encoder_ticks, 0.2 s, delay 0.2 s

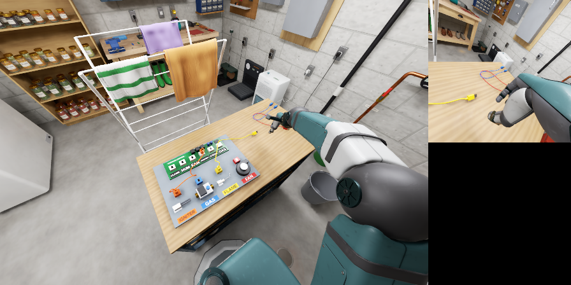R joints -47 35 85 21 19, 506 515 143, -9 19 -98, 85 53 2, 14, tips 15 27 125, 16 67 125, 6 44 74. Torso joints 579. Base. Head 58 52. Camera -20 237 684, 33 52 -79, 85 -53 0
1514,2441,3010,2286,2262,14,15,27,125,16,67,125,6,44,74,579,0,0,2048,2708,2640

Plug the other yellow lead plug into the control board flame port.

1490,2559,2764,2517,1956,14,15,27,125,15,67,125,6,44,74,579,0,0,2048,2707,2639
